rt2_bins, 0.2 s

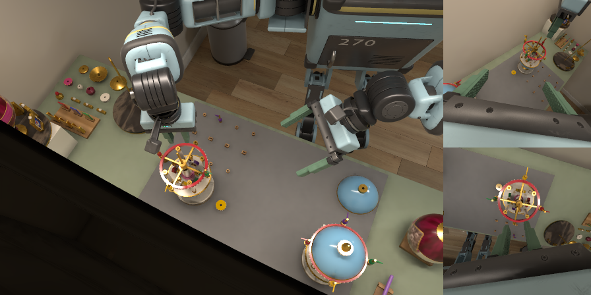R 460 -479 324, 0 0 -100, 14 -99 0, 28. L 476 -208 367, 26 -72 -64, -94 -34 0, 110. Base. Camera 791 -258 1051, -39 -14 -91, -14 99 -9

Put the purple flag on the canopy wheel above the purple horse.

0 87 137 135 128 128 153 191 128 128 128 128 128 128 0 128 128 128
